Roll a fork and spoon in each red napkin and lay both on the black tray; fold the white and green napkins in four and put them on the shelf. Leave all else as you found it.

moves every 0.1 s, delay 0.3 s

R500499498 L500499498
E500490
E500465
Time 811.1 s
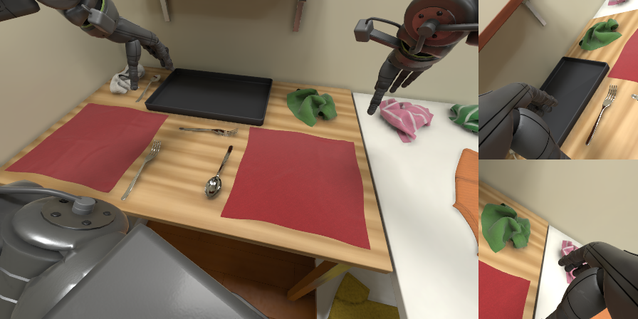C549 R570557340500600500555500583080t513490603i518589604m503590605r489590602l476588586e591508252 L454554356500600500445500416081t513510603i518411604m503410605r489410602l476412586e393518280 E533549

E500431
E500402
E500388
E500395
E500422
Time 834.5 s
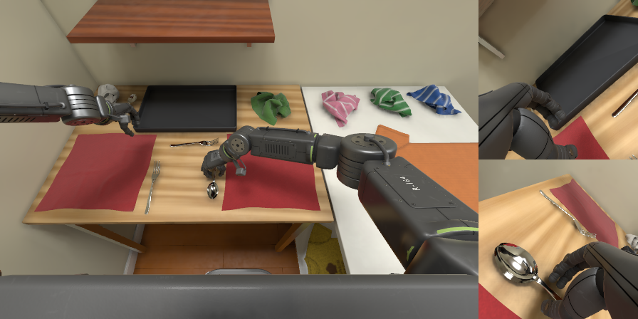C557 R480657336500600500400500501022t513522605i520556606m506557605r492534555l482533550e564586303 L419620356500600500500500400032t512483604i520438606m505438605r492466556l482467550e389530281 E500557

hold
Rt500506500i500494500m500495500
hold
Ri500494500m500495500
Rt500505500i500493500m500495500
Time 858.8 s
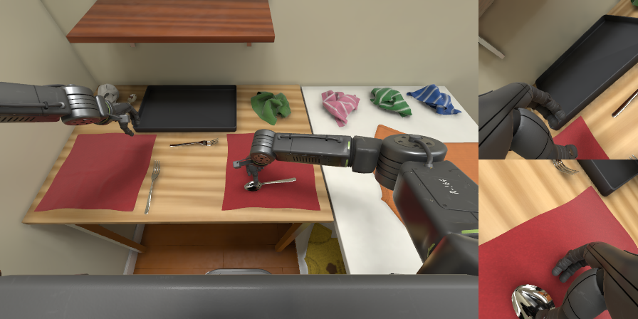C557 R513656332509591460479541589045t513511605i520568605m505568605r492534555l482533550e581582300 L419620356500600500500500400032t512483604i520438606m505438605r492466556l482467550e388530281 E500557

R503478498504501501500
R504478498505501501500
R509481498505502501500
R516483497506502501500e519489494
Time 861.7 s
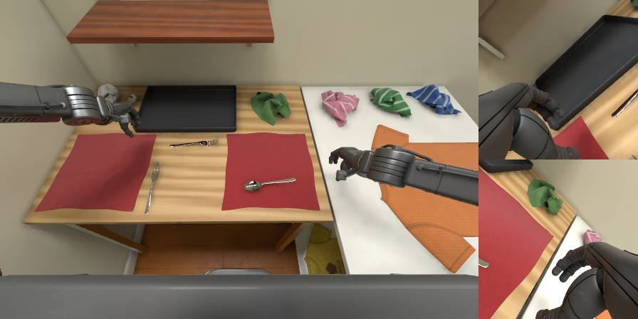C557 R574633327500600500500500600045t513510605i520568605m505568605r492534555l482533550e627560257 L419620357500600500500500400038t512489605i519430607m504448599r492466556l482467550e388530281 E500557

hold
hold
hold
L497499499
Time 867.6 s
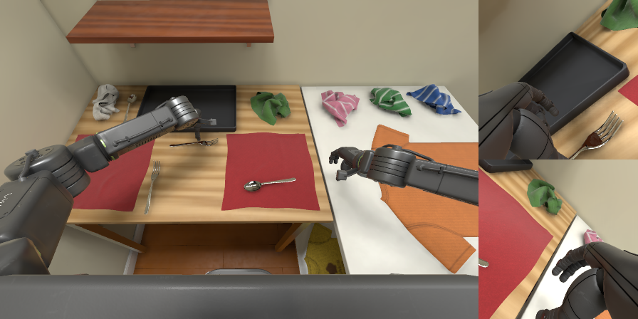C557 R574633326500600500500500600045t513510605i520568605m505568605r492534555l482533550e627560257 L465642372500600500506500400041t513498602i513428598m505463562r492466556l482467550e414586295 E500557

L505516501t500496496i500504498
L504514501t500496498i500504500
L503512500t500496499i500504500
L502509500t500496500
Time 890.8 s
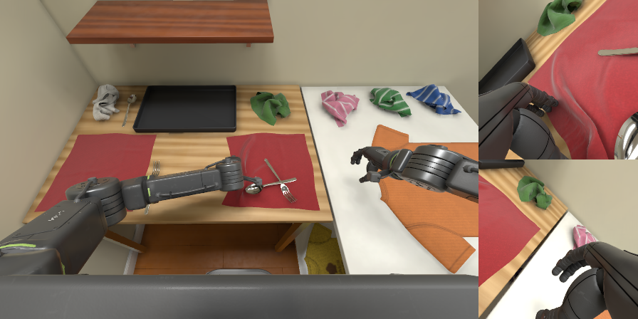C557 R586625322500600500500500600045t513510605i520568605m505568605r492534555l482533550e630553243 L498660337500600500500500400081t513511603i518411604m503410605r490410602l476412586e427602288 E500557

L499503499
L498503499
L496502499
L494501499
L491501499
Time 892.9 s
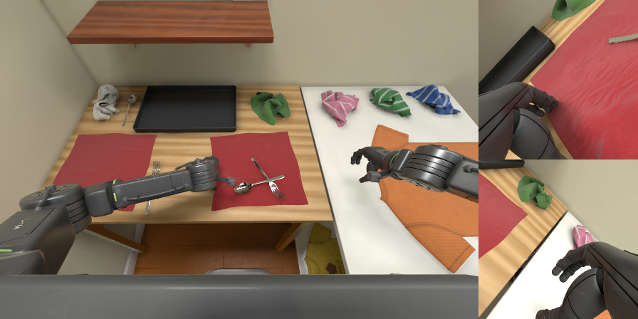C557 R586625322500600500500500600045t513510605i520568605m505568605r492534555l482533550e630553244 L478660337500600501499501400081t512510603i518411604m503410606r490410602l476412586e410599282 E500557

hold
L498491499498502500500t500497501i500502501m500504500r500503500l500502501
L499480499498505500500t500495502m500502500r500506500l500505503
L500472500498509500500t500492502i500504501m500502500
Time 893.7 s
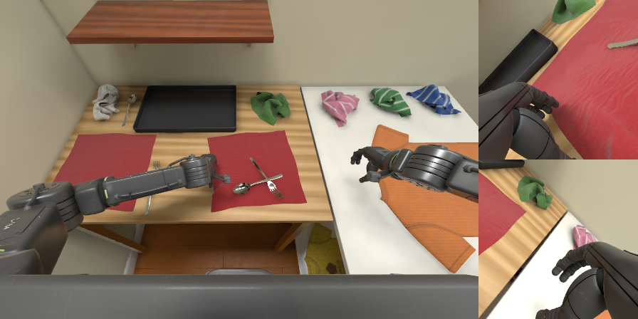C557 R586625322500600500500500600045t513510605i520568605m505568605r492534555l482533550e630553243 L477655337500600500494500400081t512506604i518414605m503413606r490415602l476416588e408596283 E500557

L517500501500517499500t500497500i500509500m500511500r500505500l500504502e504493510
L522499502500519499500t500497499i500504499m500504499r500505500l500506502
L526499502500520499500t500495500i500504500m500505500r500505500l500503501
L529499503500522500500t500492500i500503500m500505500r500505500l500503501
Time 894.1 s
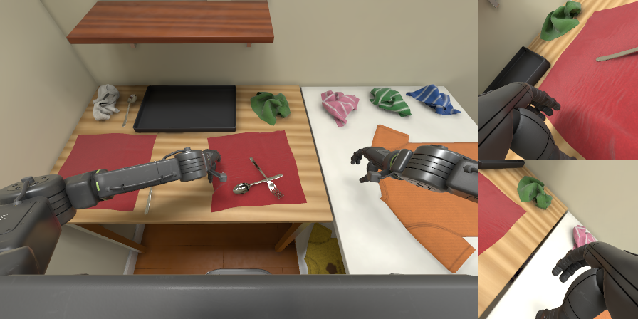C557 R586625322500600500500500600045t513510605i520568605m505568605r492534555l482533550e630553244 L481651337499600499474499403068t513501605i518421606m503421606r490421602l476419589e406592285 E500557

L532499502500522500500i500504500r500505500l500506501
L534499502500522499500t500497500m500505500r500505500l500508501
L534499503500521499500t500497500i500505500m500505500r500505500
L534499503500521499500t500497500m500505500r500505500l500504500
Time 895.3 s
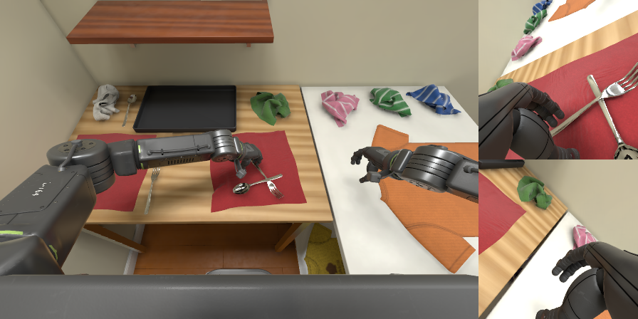C557 R586625321500600500500500600045t513510605i520568605m505568605r492534555l482533550e630553243 L513651340499600498418499443036t513486605i518437606m503439605r490438602l476436592e428585302 E500557

L506509499
L504515498500500500500m500499500
L503519498
L502519499
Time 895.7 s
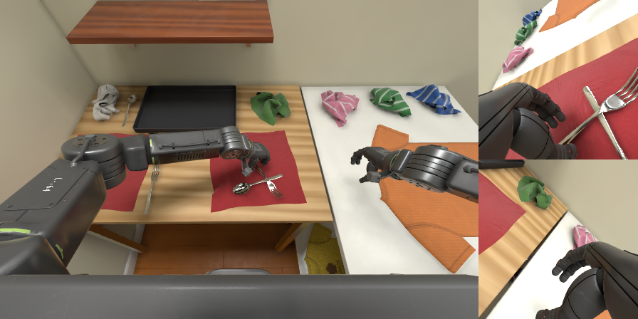C557 R586625321500600500500500600045t513510605i520568605m505568605r492534555l482533550e630553243 L517651341500600499414499449029t513482604i518440605m503440605r490439602l476437592e431585303 E500557

L502517499
L500511499
hold
hold
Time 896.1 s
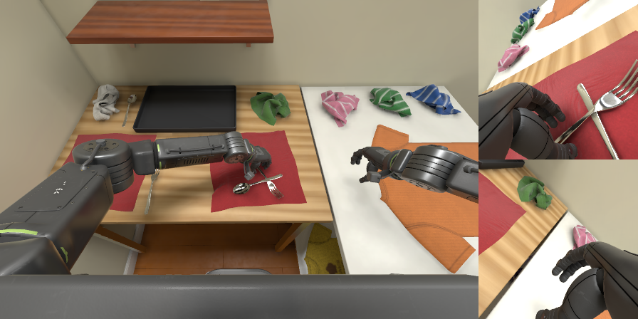C557 R586625321500600500500500600045t513510605i520568605m505568605r492534555l482533550e630553243 L519658341500600499414499449030t513482605i518440606m503439605r490439602l476437592e435589302 E500557

hold
L499498498501501500500
L500498498t500496500i500504500m500502501r500503500l500503500
Lt500494500i500506500m500505501r500505500l500505500
Lt500494500i500506500m500505500r500505500
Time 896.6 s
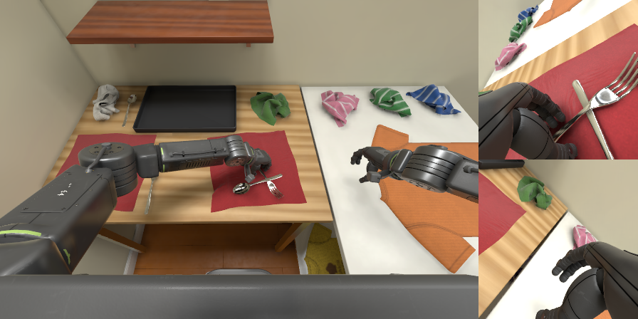C557 R586625322500600500500500600045t513510605i520568605m505568605r492534555l482533550e630553243 L519660341500600499414499449030t513482605i518440606m503439605r490439602l476437592e435589301 E500557

Lt500495500i500506500m500506500r500505500l501505500
Lt500495500i500506500m500506500r500505500l501505500
Lt500495500i500506500m500506500r500505500l500505500
Lt500495500i500507500m500506500r500505500l500505500
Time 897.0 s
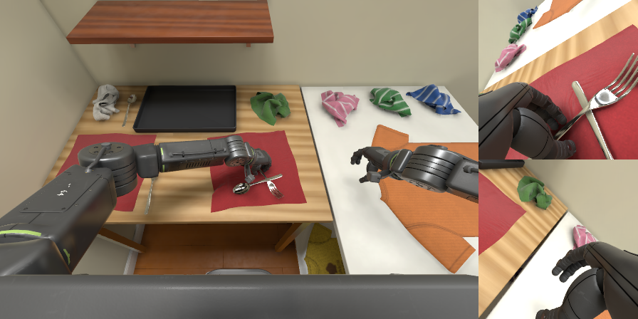C557 R586625321500600500500500600045t513510605i520568605m505568605r492534555l482533550e630553243 L520660341500600500413500450019t513476605i518445606m503444606r490444602l476441592e435589301 E500557

L499499499t500494499i500507499m500506499r500505500l500505500
Li500506499m500506499r500505500l500505500
Lt500499499i500502499m500506499r500505500l500506500
L499499499t500496499i500504499m500501500r500508500l500508500
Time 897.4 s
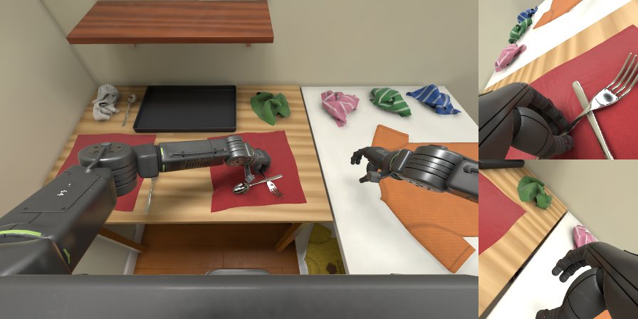C557 R586625321500600500500500600045t513510605i520568605m505568605r492534555l482533550e630553243 L520660341500600500413500450007t513471605i518452606m503451606r490450602l477447592e435589301 E500557

Lt501490497i499506498m501500499l500507500
Lt501485495i499508497m501501498
Lt501485495r500502499
Lm500502499r500503498
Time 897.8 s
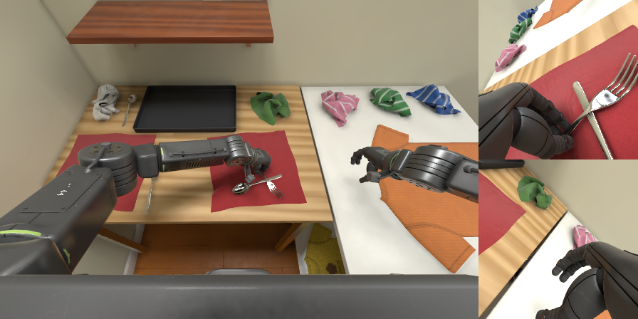C557 R586625321500600500500500600045t513510605i520568605m505568605r492534555l482533550e630553243 L520660341500600500413500450006t513472605i518454606m503454606r490457603l476455592e435589301 E500557

Lt500493498i500507497m500501500r500502499
Li500506498
hold
hold
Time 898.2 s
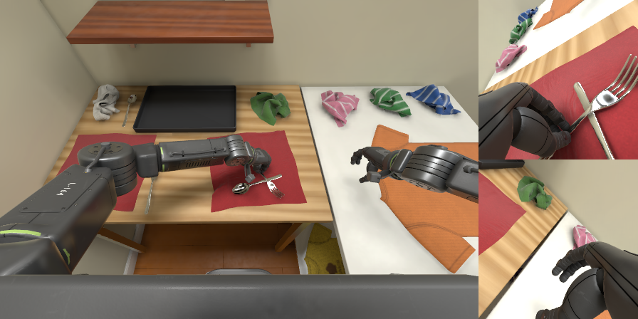C557 R586625322500600500500500600045t513510605i520568605m505568605r492534555l482533550e630553244 L520659341500600500413500450000t513465603i517454606m504455604r490460601l477458592e435589302 E500557

L499498498t500498499i500502499
L498494498t500499500i500500499
L498490497t500501500i500499500m500499500r500499500l500499500
L499486497t500503500i500496500m500497500r500496500l500497500
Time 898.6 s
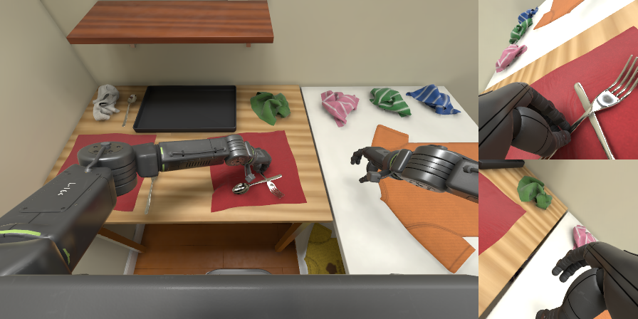C557 R586625322500600500500500600045t513510605i520568605m505568605r492534555l482533550e630553244 L520659341500600500413500450000t513466603i518455605m504455604r490461602l477458592e435589302 E500557

L499486497t500510501i500491501m500491501r499485501l500487500
L499487497t500510501i500490500m500490501r500488500l500485500
L499492498i500493500
Lr500494500
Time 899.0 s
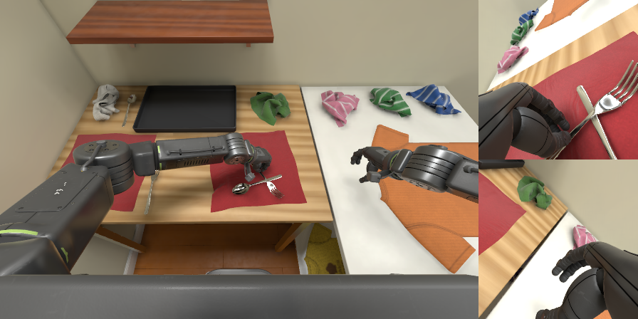C557 R586625321500600500500500600045t513510605i520568605m505568605r492534555l482533550e630553243 L519656340500600500413500450001t513467603i518453605m504453604r490458602l477456592e434588302 E500557

Lt500502500
hold
Lr500499500
hold
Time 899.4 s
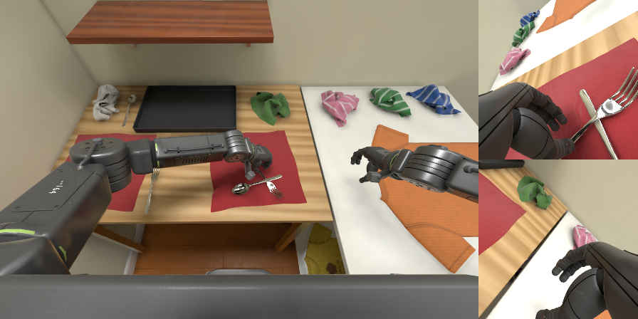C557 R586625322500600500500500600045t513510605i520568605m505568605r492534555l482533550e630553243 L519653340500600500413500450019t513476604i518445605m504445605r489446602l476443592e433587302 E500557

Lt500504501i499495501m500503498r500501500
Lt500514502i498484502m500513488r501510494l501504499
Lt500525501i496473500m501519472r502519480l504517490
Lt500528498i496473497m501514467r502521463l506525474
Lt500521497i497482497m501505471r502511464l505518465
Lm501501484r501503477l502508471
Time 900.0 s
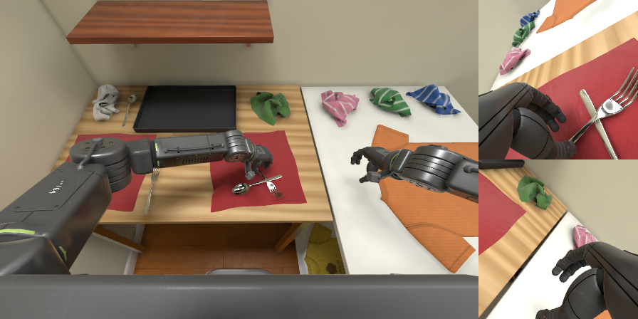C557 R586625321500600500500500600045t513510605i520568605m505568605r492534555l482533550e630553243 L519653340500600500413500450029t513485606i517434607m504453598r490450599l477445591e433587302 E500557

Lr500500489l500501486
hold
Lm500500499r500500497l500499496
Lt500499500i499501500
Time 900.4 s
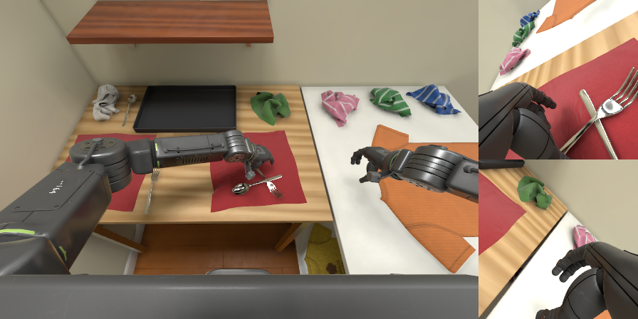C557 R586625321500600500500500600045t513510605i520568605m505568605r492534555l482533550e630553243 L519653340500600500413500450060t512510603i513411604m505463564r492466559l482468555e433587302 E500557

Lt500495501i499504501m500500499
L499500499t500496501
hold
L499501499t500496500i500505500
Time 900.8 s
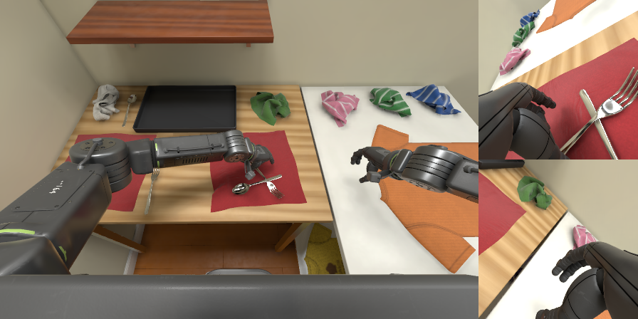C557 R586625321500600500500500600045t513510605i520568605m505568605r492534555l482533550e630553243 L519653340500600500413500450060t512510603i513412604m505464563r492467556l482467551e433587302 E500557

L500501499t500494501i500506501
L500502499t500498500i500503500
Lt500497497i500504495e502498501
L499501498t500496494i500504494
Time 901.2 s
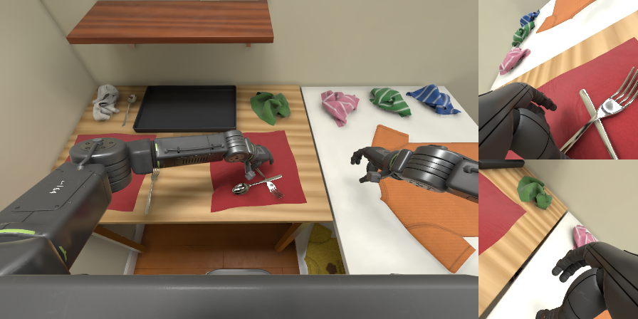C557 R586625321500600500500500600045t513510605i520568605m505568605r492534555l482533550e630553243 L519654340500600500413500450053t513506604i512416605m505464562r492466556l482467550e433587302 E500557

L499501498t500496494i500503494
L499502498t500494492i500503494
Lt500495493i500504494
L499502499t500493493i500506493
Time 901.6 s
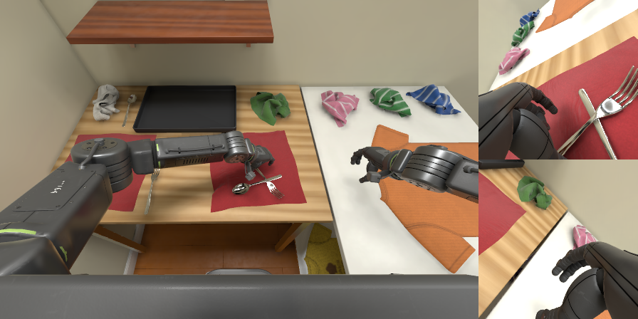C557 R586626321500600500500500600045t513510605i520568605m505568605r492534555l482533550e630553243 L520655340500600500413500450042t513499601i512424601m505464562r492466556l482467550e433587302 E500557

L500502499
Lt500494497i501506497
L500501498
L499501499t501495499i501506500
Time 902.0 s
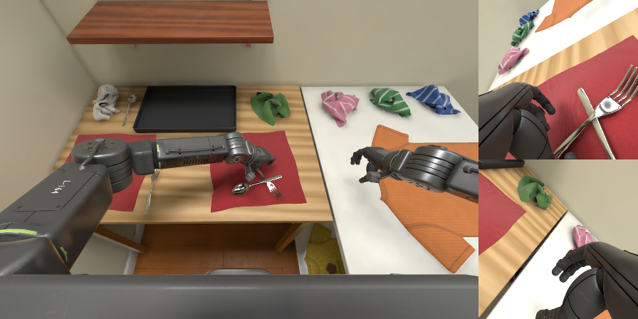C557 R586626321500600500500500600045t513510605i520568605m505568605r492534555l482533550e630553243 L520655340500600500413500450032t513492592i513430593m505464562r492466556l482467550e434587302 E500557

L499501499t501495500
L499501499i500505500
Li500505500
Li501505500
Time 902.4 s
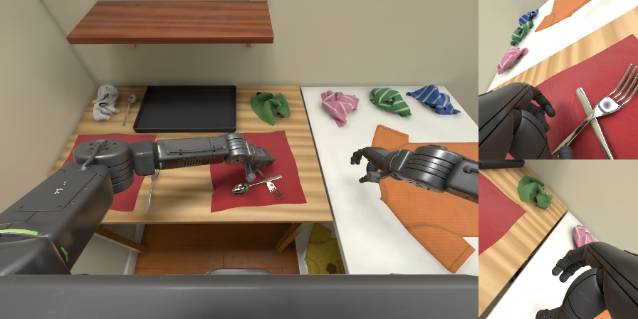C557 R586626321500600500500500600045t513510605i520568605m505568605r492534555l482533550e630553243 L520656340500600500413500450024t513486590i514436591m505464562r492466556l482467550e434588302 E500557

L499500499t500498500
Lt500497500i500502500
Lt500496500
Lt500500499i500501500
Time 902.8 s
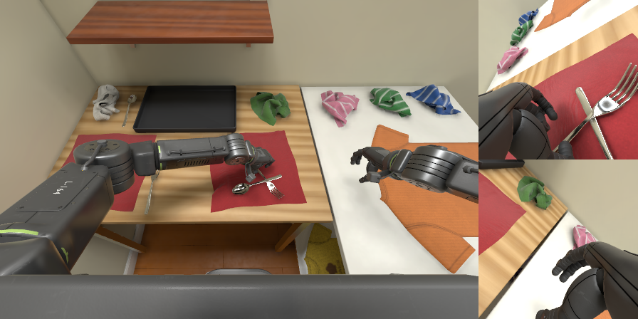C557 R586626321500600500500500600045t513510605i520568605m505568605r492534555l482533550e630553243 L520656340500600500413500450017t514483591i514442591m505464562r492466556l482467550e434588302 E500557

Lt500497499i500504499m500500499r500500498l500500499
Lt500501500i500500501m500499500r499500500l500501500
Lt500498500i500502500r500500499l501500500
Li500498500m500500501r500500501l500500501
Li500499500
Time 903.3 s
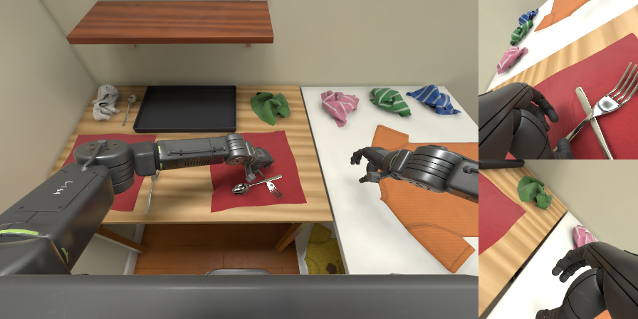C557 R586626321500600500500500600045t513510605i520568605m505568605r492534555l482533550e630553243 L520657340500600500413500450012t514479590i515445591m505464562r492466555l482467549e434588302 E500557

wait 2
L499502498
L500505497501499499500
L501509496
L501511496501498500500
L501512497500498500500
L501512497500498500500
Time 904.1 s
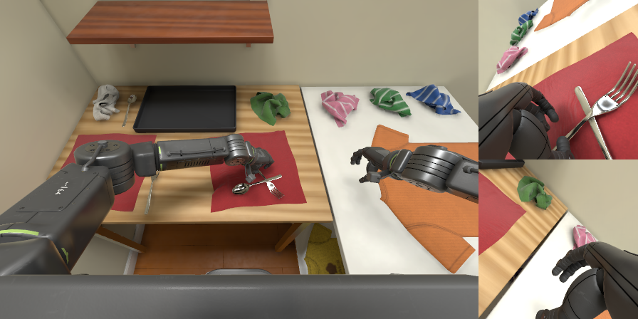C557 R586626321500600500500500600045t513510605i520568605m505568605r492534555l482533550e630553243 L520658339500600500414500450012t514478590i514444592m506464563r492467556l482467550e434589301 E500557

L501509497
L501506497
L500503498
hold
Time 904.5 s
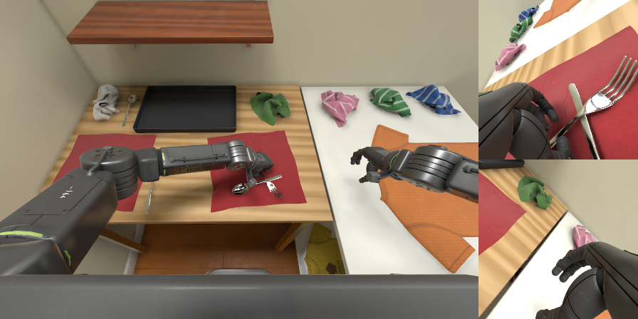C557 R586626322500600500500500600045t513510605i520568605m505568605r492534555l482533550e630553243 L521662339500600500415500448012t514478590i514444592m506464563r492467556l482467550e435591300 E500557

hold
Lt500498500i500503500
Lt501496500i501505500
Lt501496500
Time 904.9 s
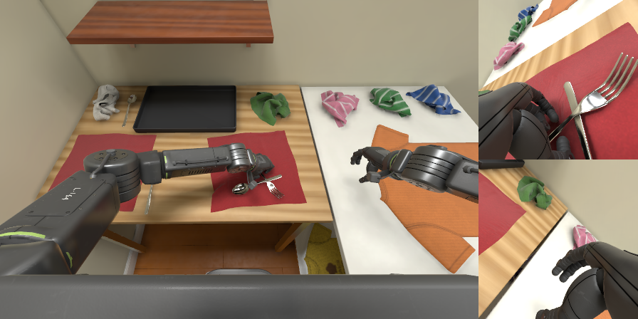C557 R586626322500600500500500600045t513510605i520568605m505568605r492534555l482533550e630553243 L521663338500600500415500448012t514478590i514444592m506464563r492467556l482467550e436593299 E500557

Li501505500
Lt500498500i500505500
Lt500498500i500505500
Lt500498500i500505500
Lt500498500i501505500
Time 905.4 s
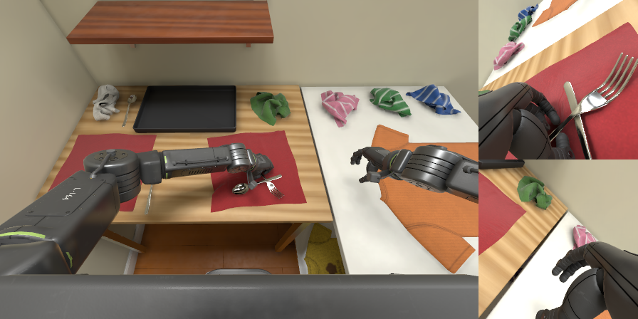C557 R586626322500600500500500600045t513510605i520568605m505568605r492534555l482533550e630553243 L521663338500600500415500448005t515474590i515449592m506464562r492467556l482467550e436593299 E500557

Lt500497500i501505499
Lt500499499i500502498l501500499
Lt500497498i500503497m500500497r500500498l501500498
hold
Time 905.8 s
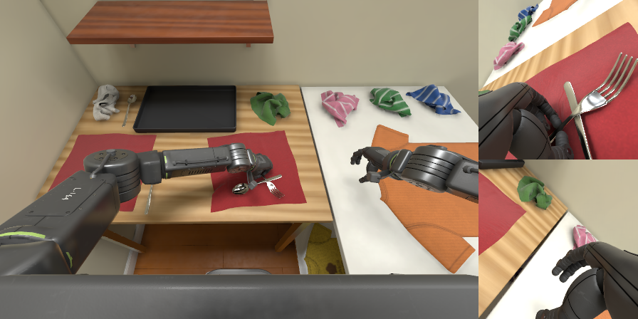C557 R586626322500600500500500600045t513510605i520568605m505568605r492534555l482533550e630553243 L521663338500600500415500448000t515472591i516454592m506464562r492467556l482467550e436593299 E500557

Lt501495498i501504498r500500497l500500498
Lm500500497l500500498
Lr500500498l500500498
Lt500496499m500500497r500500498l500500498
